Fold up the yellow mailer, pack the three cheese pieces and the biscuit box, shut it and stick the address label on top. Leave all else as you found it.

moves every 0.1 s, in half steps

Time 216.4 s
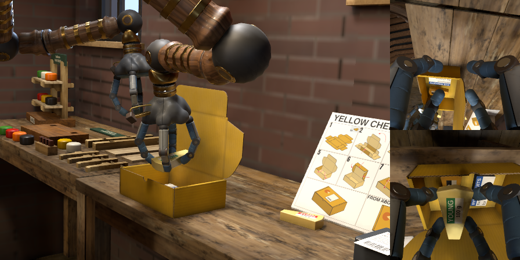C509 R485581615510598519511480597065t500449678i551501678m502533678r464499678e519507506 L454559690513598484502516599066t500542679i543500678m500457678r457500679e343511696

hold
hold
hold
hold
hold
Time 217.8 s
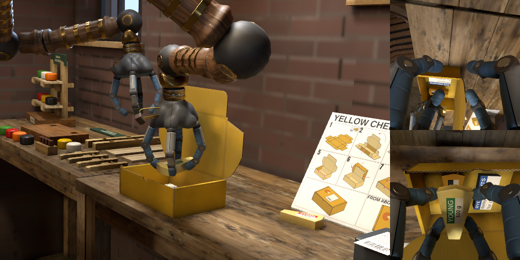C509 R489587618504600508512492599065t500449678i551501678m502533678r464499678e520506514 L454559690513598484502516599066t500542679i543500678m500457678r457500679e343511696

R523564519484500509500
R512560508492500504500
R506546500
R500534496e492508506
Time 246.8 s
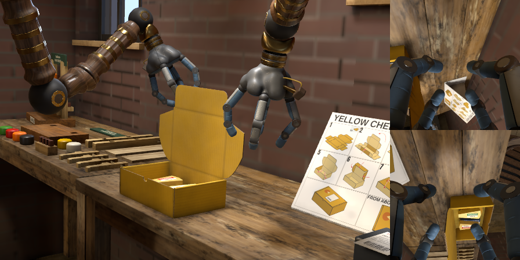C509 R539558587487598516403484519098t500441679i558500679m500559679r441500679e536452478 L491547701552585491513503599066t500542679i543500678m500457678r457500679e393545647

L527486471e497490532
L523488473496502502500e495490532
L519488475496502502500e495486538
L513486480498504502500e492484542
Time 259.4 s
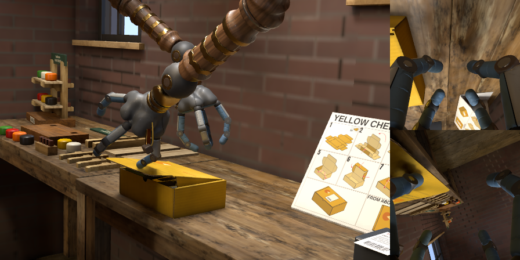C509 R453566603447559561437425518150t500415679i585500679m500585679r415500679e538462492 L514581667529595488510510599066t500543679i543500678m500457679r458501678e416454715

L562524448506510506500e586526451
L545516460504508504500e567516460
L527510473502506502500
L512504488
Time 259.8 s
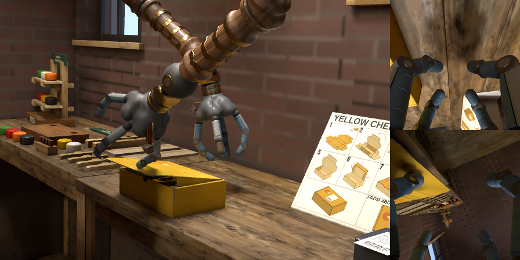C509 R453566603447559561437425518150t500416680i585500679m500585679r415500679e538462492 L525585658525596489516507598066t500543679i543500678m500457679r458501678e431458706

Rt500499499
hold
hold
hold
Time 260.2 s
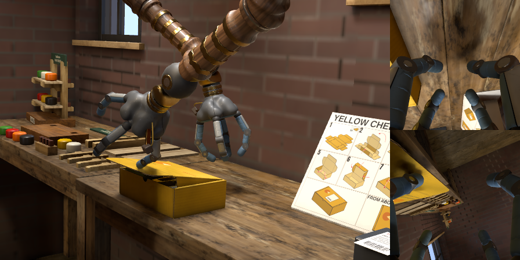C509 R453566603447559561437425518150t500415679i585500679m500585679r415500679e538462492 L525585658525596489516507598066t500543679i543500678m500457679r458501678e431458706

hold
Lt500506500i506500500m500494499r494499500
Lt500511500i512500500m500488499r488499500
Lt500516500i516500500m500483500r483500500
Lt500517500i518500500m500481500r481500500
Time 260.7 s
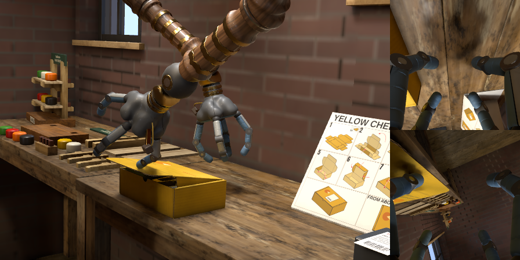C509 R453566603447559561437425518150t500415679i585500679m500585679r415500679e538462492 L525585658525596489516507598092t500556679i555500679m500445679r445500679e431458706

Lt500518500i519500500m500481500r481500500
Lt500518500i519500500m500481500r481500500
Lt500518500i519500500m500481500r481500500
Lt500515500i516500500m500484500r484500500
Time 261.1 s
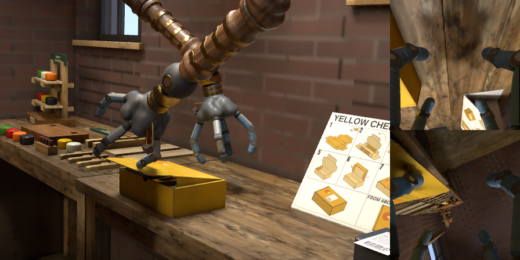C509 R453566603447559561437425518150t500415679i585500679m500585679r415500679e538462492 L525585658525596489516507598136t500578679i577500679m500423679r423500679e431458706

hold
Rt500499500
hold
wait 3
R496508496 L498504496
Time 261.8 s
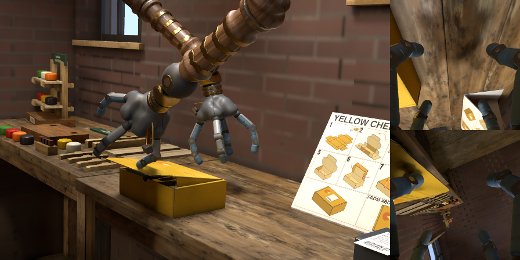C509 R453566603447559561437425518150t500415679i585500679m500585679r415500679e538462492 L525585658525596489516507598150t500585679i584500679m500416679r416500679e431458706

R494522490502496502500 L498514490
R493536486506494504500 L495526482
R493546484506494506500 L495538476
R491550484506494506500 L493544472
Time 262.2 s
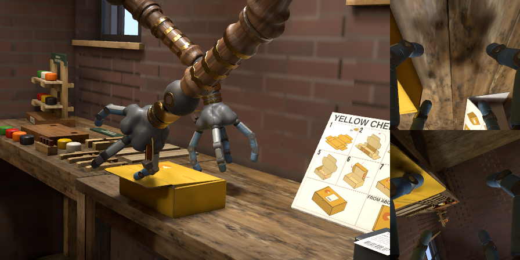C509 R452575600443555561439422512150t500415679i585500679m500585679r415500679e537465494 L524593654525596489516507598150t500585679i584500679m500415679r416500679e433463704

R494548490504496504500e492536510 L493538474
R494544492e486546491 L491528476
R496544490e483548479 L487514480
R500542488498504500500t500494501e479548471 L483504485
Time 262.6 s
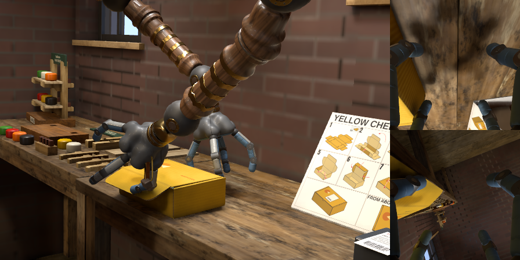C509 R451584599442553561439421510144t500421679i585500679m500585679r415500679e534475492 L523598649525596489516507598150t500585679i584500679m500415679r416500679e434468702

R501540486498506500500t500491501e477548461
R502534492500510500500t500490500e474546459
R498528508500512500500t500492499e475546471
R499516520500514500500t500494499e479538483
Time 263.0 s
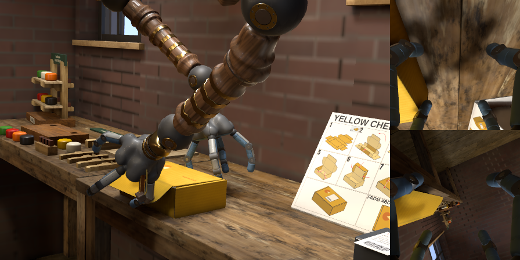C509 R451591598446553565441421515152t500414679i585500679m500585679r415500679e529485484 L522598649525596489516507598149t500585679i584500679m500416679r416500679e433468702

R503498526500516500500t500496499
R509480526500514500500
R515460521500506500500
R519448521498498502500t500501500 Li501497500
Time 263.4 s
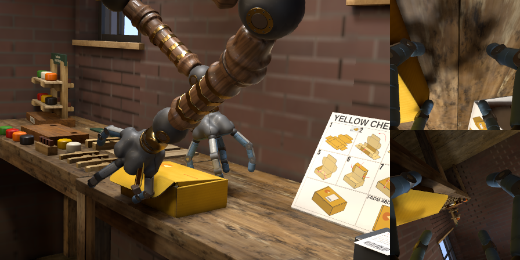C509 R453586602451554569444420522154t500411679i585500679m500585679r415500679e528487481 L522598650525596489517507598146t500585679i583503679m498419679r416500679e433468702

R527448525496496502500t500502500 Li502496500m502495500
R533452531496496504500t500503500 Li502495500m503494500
R535460535492498504500 Li503495500m504493500
R537466539488502504500t500502500 Li503495499m504493499
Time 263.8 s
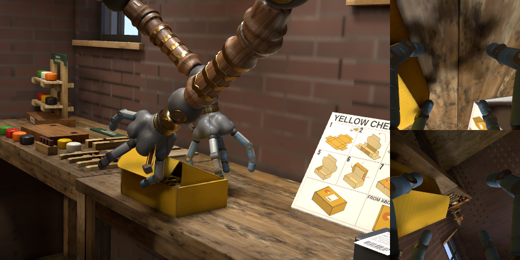C509 R459577608449556565448419529152t500414679i585500679m500585679r415500679e535473491 L522598650525596488517507598147t500585679i584501679m498418679r416500679e433468702

R536474541484506507500t500502500 Li503495499m504493499
R533482539484510507500 Lm504493499
R527488531488508502500 Li502496500
R517492521492506500500 Lm503494499
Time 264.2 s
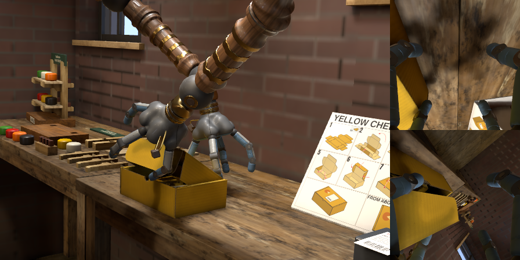C509 R465574615450561562455421542150t500415679i585500679m500585679r415500679e539462503 L522598650525596489517507598150t500585679i586499679m500415679r416500679e433468702

hold
R504494504 Li501498500
Li500499500
hold
hold
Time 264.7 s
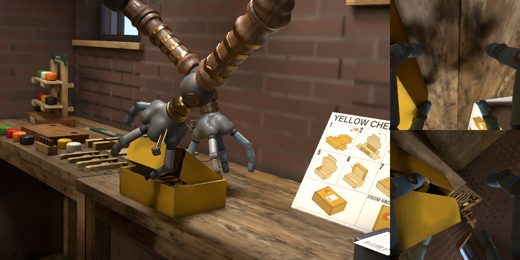C509 R466574615451562562456421543150t500415679i585500679m500585679r415500679e539461505 L522598649525596489516507598151t500585679i586498679m501414679r416500679e433468702

R498500506496500496500t500500501 Li500500499m502496500
R498502512490502492500 Lm502497500
R495504522482502487500
R493508528475504483500t500501500 Li501500500m501497499
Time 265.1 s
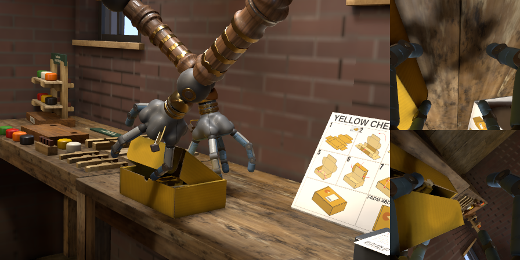C509 R466575617455569557453427550151t500415679i585500679m500585679r415500679e540455514 L522598649525596489516507598151t500585679i585499678m501415679r416500679e433468702

R491508532471504481500 Li501500500
R489510532467504479500 Lm500497499
R489514530467504479500r502498500e450414674
R489516526467502477500r504497500e434426667 Lm500497500
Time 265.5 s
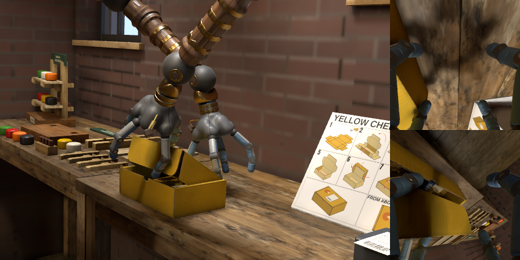C509 R464579623468585542447447567151t500415679i585500679m500585679r412502679e534440545 L522598649525596489516507598151t500585679i585499678m501414679r416500679e433468702

R485520517469500477500t500502500r505496500e424436657 Lm500498500
R478520507471498479500r506496501e417446643 Li500500501
R470516491479498485500e443474592
R463512479488498490500r506499501e477512537 Lm501499500
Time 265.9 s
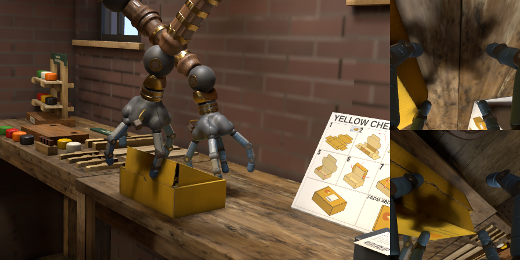C509 R461583624482595526442468575150t500416679i585500679m500585679r411498678e523432568 L522598649525596488516508598152t500585679i585500679m500413679r416500679e433468702

R467526473494496498500r508500501e508552492 Lm501500500
R481538479500498504500t500499500r509500501e523570467 Lm500502500e502508498
R498536490r508500501e519558467 Lm499502500e506498496
R506528504r507500501e507540484 Li500500499
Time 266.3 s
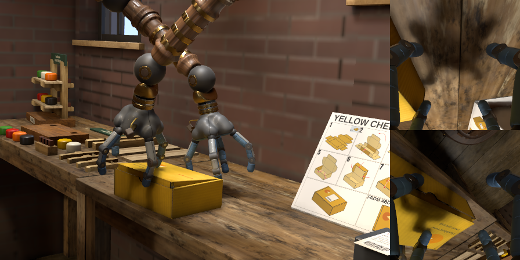C509 R457589621482595524441470575150t500416679i585500679m500585679r416500679e526445562 L522598649525596489516507598151t500585679i585500679m501414679r416500679e433468702

R510522510496500500500e498518502
R512516512494498498500e491504516
R506510508496498498500r502498501
Rr500498501
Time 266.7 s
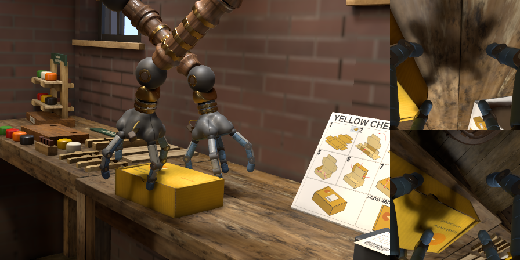C509 R459592623484596523441472576151t500415679i585500679m500585679r420501679e526449562 L522598649525596489516507598149t500585679i585500679m499416679r416500679e434468702

Rr499498501
R502508498r497498501 Lm502499500
R502506498t500504500i498500500m500498500r504498501 L498498500t500498500i496500500m501503500r503500500
R498494490500492506500t500510500i492500500m500492500r509499501e508492488 L492488508500496500500t500492500i491500500m501509500r509500500
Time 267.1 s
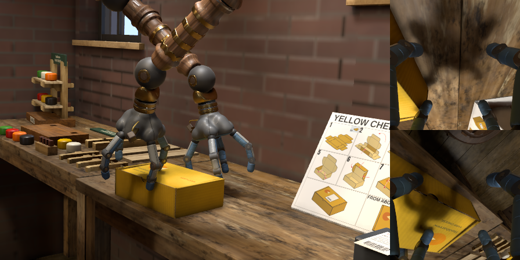C509 R459592623485596523441472576151t500415679i584500679m500585679r420501679e526449561 L522598649525596489516507598149t500585679i584500678m499417679r416500679e434467702

R493478480504488510500t500513500i489500500m500489500r512499500e522496457 L485474519500490500500t500488500i487500500m501512500r513500500
R489450470506486512500t500511500i488500500m500489500r511500500e535498425 L477450529502490500500i487500500m500512500r512500500
R495426462508488508500t500507500i488500500m500489500r511500500e542492400 L469430533502492500500t500493500i487500500m500512500r512500500
R512416452506496504500t500504500i488500500m500488500r512500500e537464407 L457420534t500496500i488500500m500512500r512500500
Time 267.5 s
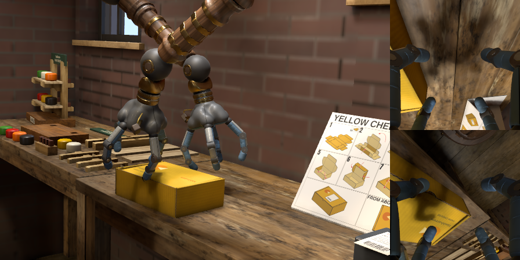C509 R458585620478594525438466571128t500427679i573500679m500574679r431500679e534450546 L519590655526596491510507599126t500573679i572500678m500428679r428500679e427460708

R532418443504504500500t500505500i488500500m500488500r512500500 L445420530500498504500t500496500i488500500m500512500r512500500
R550434434502510496500t500509500i488500500m500488500r513500500 L425438525502500508500t500492500i488500500m500512500r512500500
R561450426502514494500t500512500i488500500m500488500r513500500 L408462515502500510500t500488500i488500500m500512500r512500500e455452526
R567458419502516494500t500512500i488500500m500487500r513500500 L398480508503498514500t500488500i488500500m500512500r512500500e461464519
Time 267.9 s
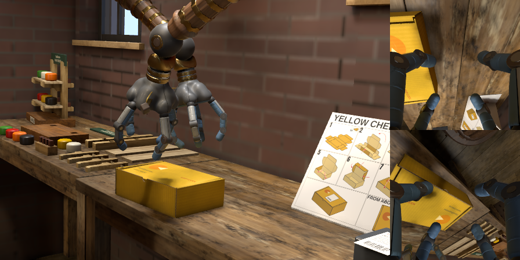C509 R469568605481594530441465573103t500437679i558500679m500559679r447500679e540439524 L502575661523597492508506600101t500564679i556500679m500444679r443500679e415447716

R567460417502518494500t500512500i487500500m500487500r513500500 L394488504505498516500t500488500i489500500m500512500r512500500e463468517
R567460417502518494500t500512500i487500500m500487500r513500500 L392494502505498516500t500488500i489500500m500512500r512500500e465472515
R565460420502516494500t500512500i487500500m500487500r513500500 L392494504505498514500t500488500i489500500m500512500r512500500e466476513
R565460422502516494500t500512500i487500500m500487500r506500500 L392494504505498516500t500487500i489500500m500512500r512500500
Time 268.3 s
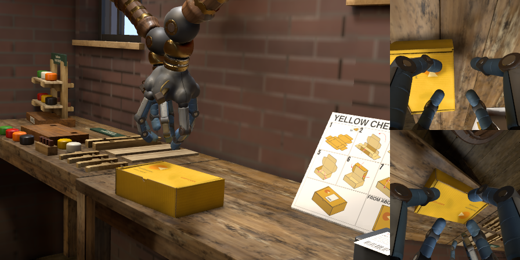C509 R484559588489594533449466579073t500452679i543500679m500544679r462500680e540428498 L478573663513599496506503600072t500549679i543500679m500458679r457500679e406441720

R565462422502516494500t500512500i489500500m500488500r506500500 L394492504505498516500t500487500i489500500m500511500r511500500
R565462422504516494500t500512500i494500500m500494500e468438399 L400494504505498514500t500487500i495500500m500505500r505500500
R565464420504516492500t500504498i493500497m500493497r508500497e462436403 L410494503504498512500t500494500i495500500m500504500r504500500
R567470419502518492500t500512495i480500491m500480491r520500491e459442409 L430496503502500512500t500495500r502500500
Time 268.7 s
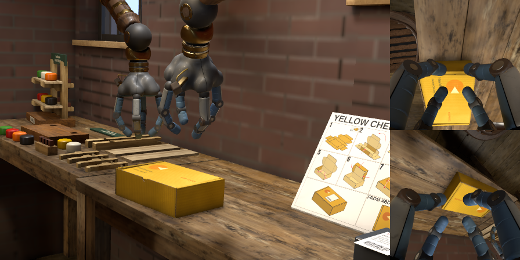C509 R499550571498593536457466584048t500465679i533500679m500533679r468500679e533415474 L457571664504600500504500600048t500534679i534500679m500467679r466500679e397436722

R569478419502518494500t500501499i499500499m500498499r501500499e452466402 L454498500t500497498i493500498m500507498r507500498
R571488419502518494500t500507498i492500497m500492497r507500497e446498380 L478498499500500504500t500497500i499500500m500501500r501500500
R573496415504518492500t500510497i489500495m500489495r510500495e433532368 Lt500499500
R571506415504516492500t500512495i484500492m500484492r516500492e434536382
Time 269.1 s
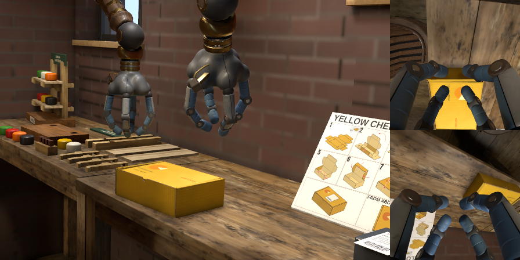C509 R515547553508592537468467589030t500473675i522500674m500522674r479500674e520413448 L451571664501600500504500600042t500532679i531500678m500470679r469500678e394435723

R569516417504516492500t500495504i510500505m500510505r489500505e443524412
R567526421502518492500e456518438 L498500500
R565532424502518492500t500490505r482500508
R565538426502518492500
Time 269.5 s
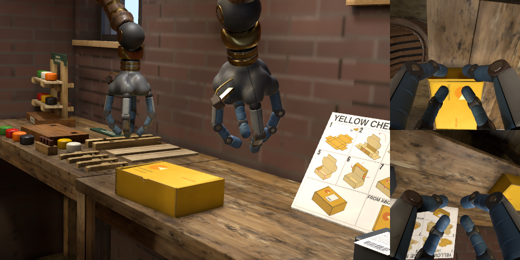C509 R531553535517591538477466591041t500469679i529500678m500529678r471500678e509418432 L451571664500600500504500600044t500532679i532500679m500469679r468500679e395435723

R563542424502516492500
R563544424502516492500i501500500m500501500
R563544424504516492500
R561544426504518494500
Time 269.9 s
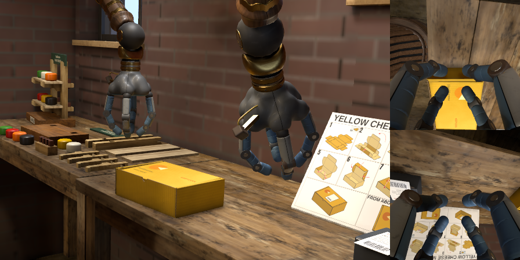C509 R546562519526589537487465593044t500468679i532500679m500532679r469500679e501426423 L451571664500600500504500600044t500532679i532500679m500469679r468500679e395435723

R563544426502518492500
R563544426502516492500
R561542426502516492500
R559540430502516492500
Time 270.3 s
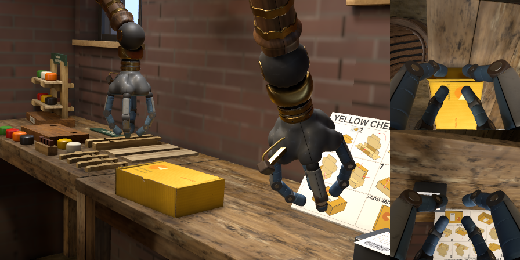C509 R561572502535587535496464593044t500468679i532500679m500532679r469500679e496435417 L451571664500600500504500600044t500532679i532500679m500469679r468500679e395435723

R554536438502514494500
R540526452500512496500
R525516469500508496500
R511506486
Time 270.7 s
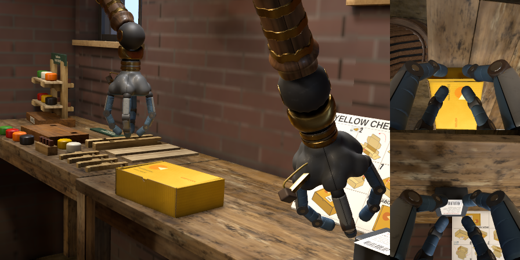C509 R571579491541585533503462593044t500468679i532500679m500532679r469500679e494441416 L451571664500600500504500600044t500532679i532500679m500469679r468500679e395435723

hold
hold
R496498502
hold
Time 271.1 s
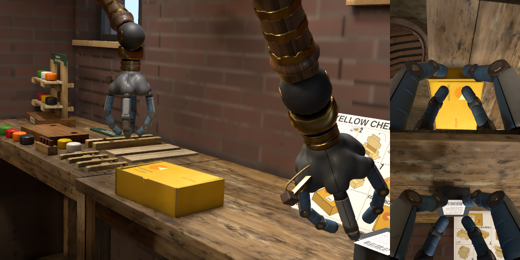C509 R571579490541585533503463593044t500468679i532500679m500532679r469500679e493442416 L451571664500600500504500600044t500532679i532500679m500469679r468500679e395435723

hold
R496496502 L498500502
R496496504
L496500502
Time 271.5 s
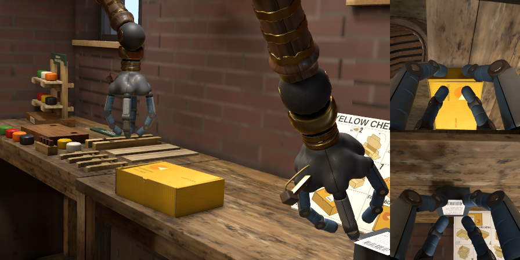C509 R571579491541585533503463593044t500468679i532500679m500532679r469500679e493442416 L451571664500600500504500600044t500532679i532500679m500469679r468500679e395435723

hold
hold
hold
R500506502504500496500
R504514506508502490500
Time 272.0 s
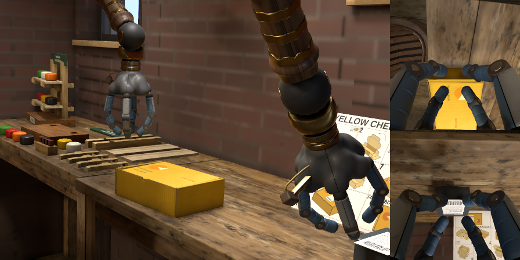C509 R572579491541585533503462593044t500468679i532500679m500532679r469500679e492444415 L451571664500600500504500600044t500532679i532500679m500469679r468500679e395435723

R508526508511502486500
R512534508513502480500
R516542511517502475500e428632489
R521544515519502473500
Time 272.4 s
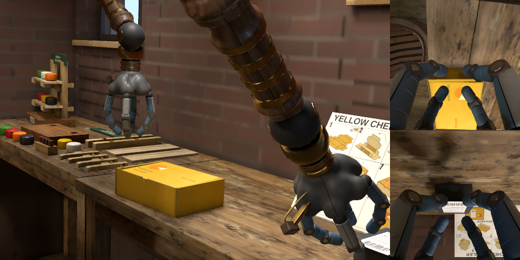C509 R575587493553574541498452588044t500468679i532500679m500532679r469500679e479466410 L451571664500600500504500600044t500532679i532500679m500469679r468500679e395435723

R523542519519502475500
R523536519515502479500
R521526517509500486500
R515516515506500490500
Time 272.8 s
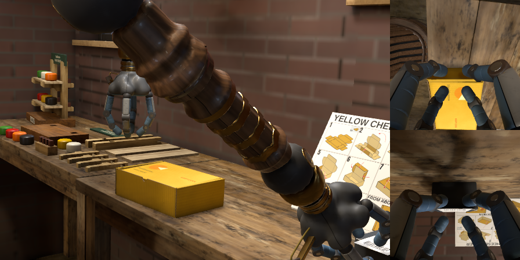C509 R581595497563561549491444582044t500468679i532500679m500532679r469500679e468489414 L451571664500600500504500600044t500532679i532500679m500469679r468500679e395435723

R506506510
hold
hold
hold
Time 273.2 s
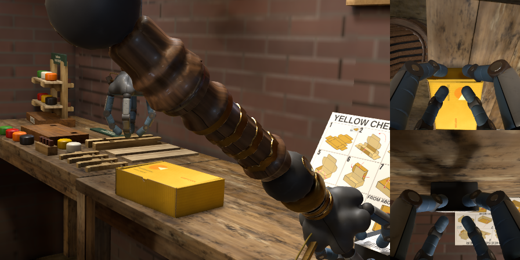C509 R582596498564559549490443582044t500468679i532500679m500532679r469500679e467492416 L451571664500600500504500600044t500532679i532500679m500469679r468500679e395435723

R504498504t500502500i497500500m500497500r503500500
R510498510t500504500i495500500m500495500r505500500
R514496511t500504500i495500500m500495500r505500500
R514496511t500504500i495500500m500494500r506500500
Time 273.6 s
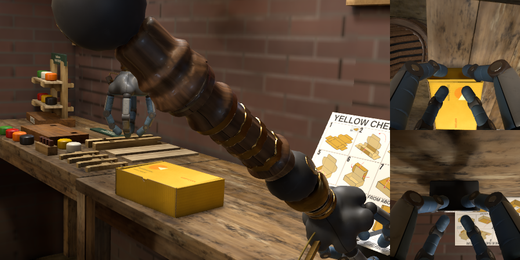C509 R584596500564559549490443582037t500472679i528500679m500528679r472500679e469493417 L451571664500600500504500600044t500532679i532500679m500469679r468500679e395435723

R512498512t500504500i495500500m500494500r506500500
R510498510t500504500i495500500m500494500r506500500
Rt500504501i494500500m500494500r506500500
Rt500504501i494500500m500494500r506500500
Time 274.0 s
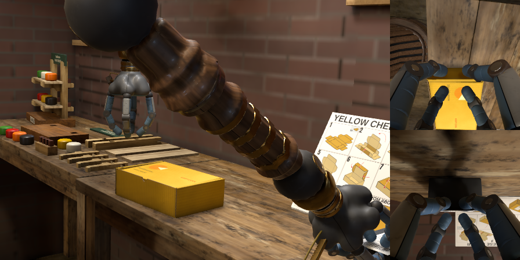C509 R587596502564559549490443582026t500476679i523500679m500522679r479500679e472493418 L451571664500600500504500600044t500532679i532500679m500469679r468500679e395435723

Rt500505500i494500500m500494500r506500500
Rt500506499i494500499m500494499r506500499
R498498502t500506499i494500499m500494499r504500499
Rt500504499i494500499m500499499r501500499
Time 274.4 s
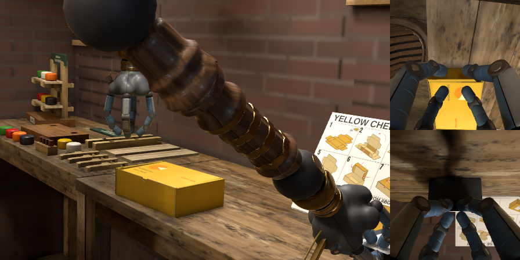C509 R587595502564559549490443582016t500482679i517500679m499517680r483500680e472493418 L451571664500600500504500600044t500532679i532500679m500469679r468500679e395435723

Rt500503498i495500497m501494497r507500497
Rt500507495i488500493m501486492r515500492
Rt500512493i482500488m501478487r523499487
Rt500512493i481501488m501477486r523499486
